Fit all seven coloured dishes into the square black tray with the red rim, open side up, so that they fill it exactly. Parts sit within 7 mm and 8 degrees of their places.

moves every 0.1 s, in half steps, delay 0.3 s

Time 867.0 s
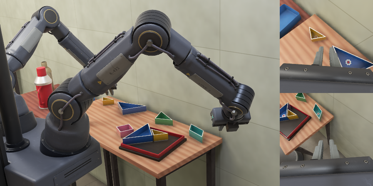C520 R560638526497570571600500504016e504545477 L447657684506574567600501491016e398554626

L475510537502486499500
L485506520503492501500
hold
L498500501500500500500
hold
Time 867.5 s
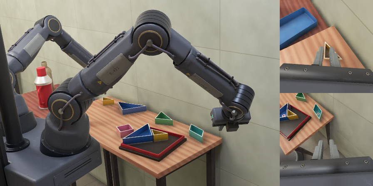C520 R560638526497570571600500504016e504545477 L437662700491572568599500512016e397562631

L497498499
L499504498
L499516498501500497500
L498528501
L497536499
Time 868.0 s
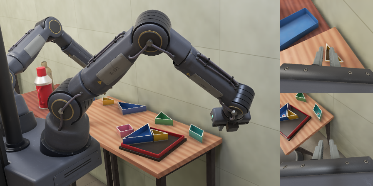C520 R560638526497570571600500504016e504545477 L437662701490572568599501513016e398562631

L497534499
L499526498
L498514501
L497506499
hold
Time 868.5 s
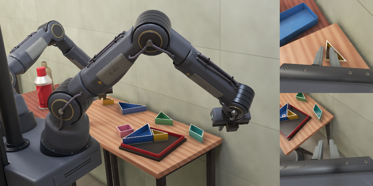C520 R560638526497570571600500504016e504545477 L437670701491572568599500513016e400568633

hold
hold
L500498500500500500484
hold
hold
L497498499
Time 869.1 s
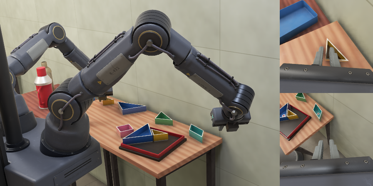C520 R560638526497570571600500504016e504545477 L437671701491572569599500513016e400568633

hold
hold
L497488499
L497470499
L501450494500502500500
L507436485500504500500
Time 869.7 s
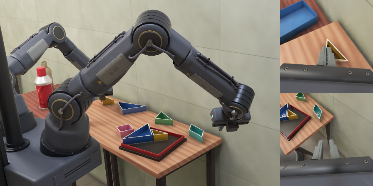C520 R560638526497570571600500504016e504545477 L437671701491572568599500513002e400568633

L516438467500510500500
L527446447500518500500
L537456431500524500500
L547464414502530499500
L551474404500532500500
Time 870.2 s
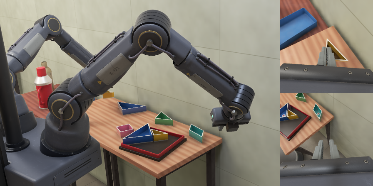C520 R560638526497570571600500504016e504545477 L440658696495572569600500507002e397556628

L553478400500532500500
L553486400500532500500
L553494400499534498500
L552498403499534498500
L551498404500532500500
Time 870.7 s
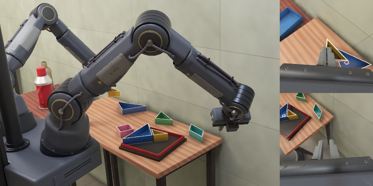C520 R560638526497570571600500504016e504545477 L453650672514572568598500480002e398545620

L553500400500532500500e527492472
L549500403500532500500
L551498401500532500500
L552498399500534500500
L550500400500534500500
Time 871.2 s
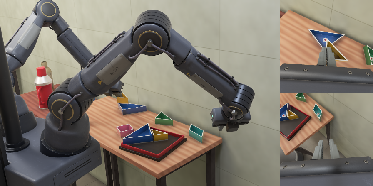C520 R560638526497570571600500504016e504545477 L469650643535572560586500449002e403543613

L550500400499532498500
L550498400499532498500
L550498400500532500500
L550498400500534500500
L550498397500534500500
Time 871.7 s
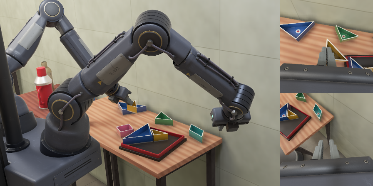C520 R560638526497570571600500504016e504545477 L483650616552572546567500426002e411543607

L549498398500532500500
L549500398500532500500e534510462
L549506398499534498500e537516462
L548518397499534498500
L543522404499530498500
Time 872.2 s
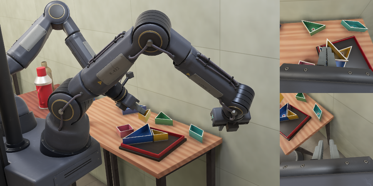C520 R560638526497570571600500504016e504545477 L495650592562572531544501410002e419545598

L540520414500528500500
L531514435500522500500
L518510456499514498500
L507506478499508498500
L502502492
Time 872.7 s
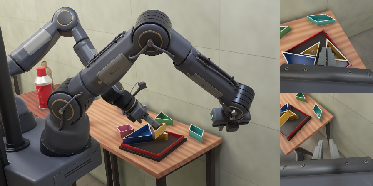C520 R560638526497570571600500504016e504544477 L508655567568572513518500402002e428552590

hold
hold
hold
L497506502
L495514503
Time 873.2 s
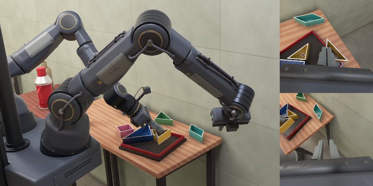C520 R560638526497570571600500504016e504544477 L510656563569572509513500401002e430554589

L494526502
L496534501
L497536499
L499530498
L499520498500500500500
L501516497
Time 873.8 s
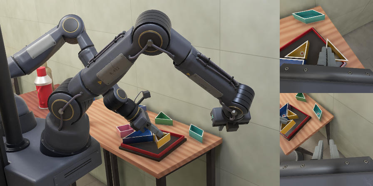C520 R560638526497570571600500504016e504544477 L509663563569572509513500401002e432560591

L501510497
L499506498
hold
hold
hold
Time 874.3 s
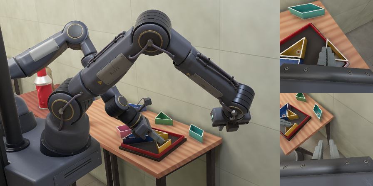C520 R560638526497570571600500504016e504544477 L509668563568572509513500401002e434564592

hold
hold
L499498498
hold
hold
L499498498500500500515
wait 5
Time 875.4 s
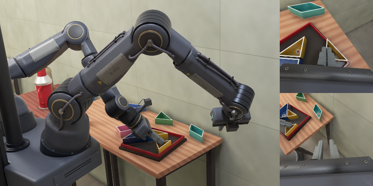C520 R560638526497570571600500504016e504544477 L510668563568573509513500401013e434564591

L497488499
L497466499
L496452505500498500500
L492452513500494500500e482456488
L487458526500488500500
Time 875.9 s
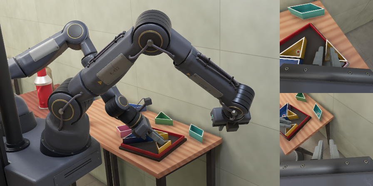C520 R560638526497570571600500504016e504544477 L510665563568572509513500401017e433561591

L480464545500480500500
L472478565500472500500
L468488580500464500500
L464496585500460500500
L464498585500460500500
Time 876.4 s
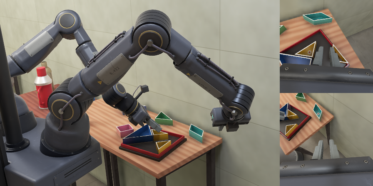C520 R560638526497570571600500504016e504544477 L506655572566572518527500404017e427552591

L463498587500462500500
L463498587502462499500
L462500585502462499500
L460498583500462500500e491498511
L462498585500460500500
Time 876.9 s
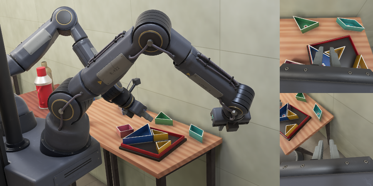C520 R560638526497570571600500504016e504544477 L497655595556572541559500419017e424550597

L461498588500460500500
L460500583501462502500
L459498584501462502500
L460498583500460500500
L460498583500460500500
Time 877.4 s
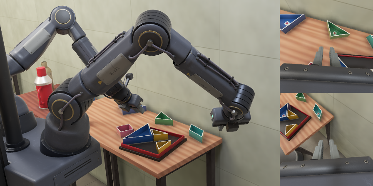C520 R560638526497570571600500504016e504544477 L487655618538572557583500445017e420550602

L461498581500462500500
L459498582500462500500
L458502583500462500500
L458510583500460500500
L460518579502462499500
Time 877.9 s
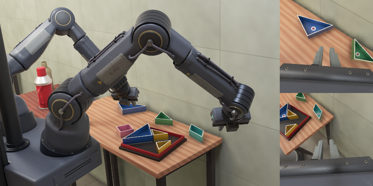C520 R560638526497570571600500504016e504544477 L477655640515573567597500477017e418552608

L460522579502462499500
L462522575500464500500
L465520566500468500500
L472516551500474500500
L481512532500484500500
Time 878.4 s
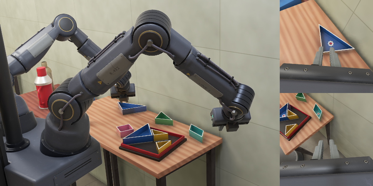C520 R560638526497570571600500504016e504544477 L467660661491573568599500512017e417561616

L491506516500492500500
hold
hold
hold
L497510499502500499500
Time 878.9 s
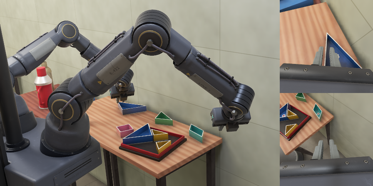C520 R560638526497570571600500504016e504544477 L463663669481573566596501526017e417566619

L496522501
L497534502502500499500
L498536501
L497530499
L497520499
hold
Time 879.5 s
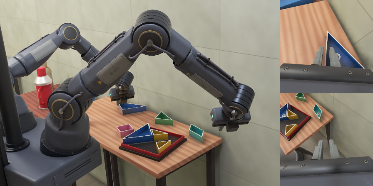C520 R560638526497570571600500504016e504545477 L463668669482572567596500526017e419571619

L499502498
hold
hold
L497498499500500500484
hold
hold
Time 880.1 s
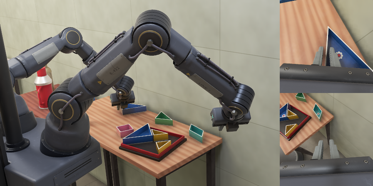C520 R560638526497570571600500504016e504544477 L463672669482572567596500526017e420573619

hold
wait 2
L497496499
L497480499
L500460500
L502444496502504499500
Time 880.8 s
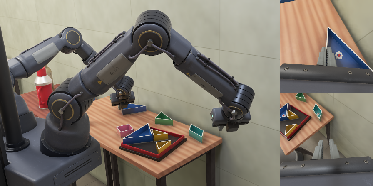C520 R560638526497570571600500504016e504544477 L463672669482572567597500526002e420573619

L503436491502510499500
L507440483500518500500
L511452478500524500500
L516462470500530500500
L520468462499536498500
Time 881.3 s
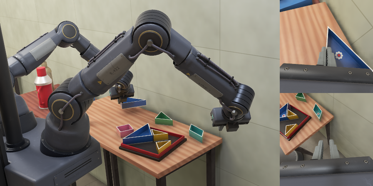C520 R560638526497570571600500504016e504544477 L463660668485572568598500521002e416562618

L522482461499538498500
L520492462500538500500
L519498460500538500500
L519498460502538499500
L519498460502538499500
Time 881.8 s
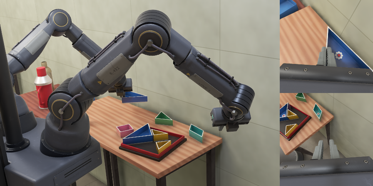C520 R560638526497570571600500504016e504545477 L469653659507572569600500490002e411552615

L519498460499538498500
L520498459499538498500
L519498458500538500500
L519498458500538500500
L518498459500538500500
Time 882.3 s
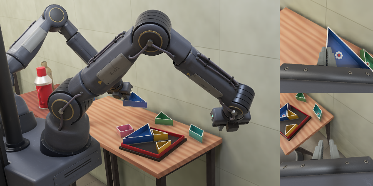C520 R560638526497570571600500504016e504545477 L475653647533572561588500453002e408548614

L516498457500538500500
L518498456499538498500
L518498456499538498500
L516498457500540500500
L516496457500540500500
